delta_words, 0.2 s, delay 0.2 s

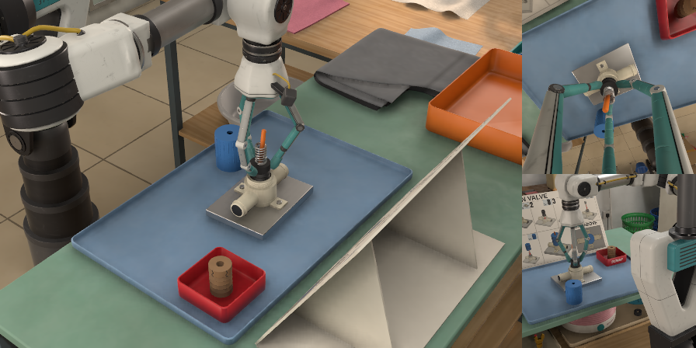R -7 751 1047, -2 100 0, -100 -2 -1, 29, tips 0 -21 198, 19 11 199, -17 10 199. Camera 843, 0 59 80, 100 1 0

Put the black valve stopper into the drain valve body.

R down 10 tipaway 0 close 15t500512497i482490493m518491494
